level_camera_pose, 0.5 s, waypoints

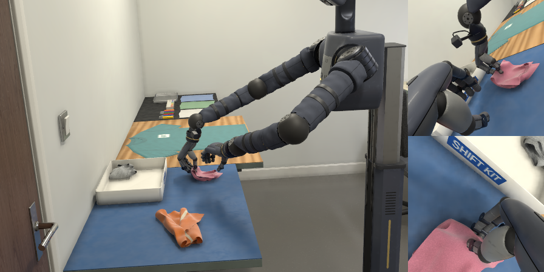R -89 718 2070, 35 93 0, -93 35 1, 0, tips 15 38 124, 20 52 125, 4 52 126, -13 47 122, -28 49 109. L 11 621 1861, -24 87 43, 48 49 -73, 37, tips 15 -21 124, 21 -73 125, 4 -73 125, -12 -72 121, -27 -74 109. Base. Camera 748, -1 26 97, 100 6 0
R478679768535593500407535501000t500500500i500500500m500500500r500500500l500500500 L503655715476587543548549427037t500500500i500500500m500500500r500500500l500500500 B500500500

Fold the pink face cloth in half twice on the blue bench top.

R479676764524597494403524500000t502516494i499490496m501494497l500501500 L498657715492590543572535440032t500498500i500504500m500502500r500502500l500502500
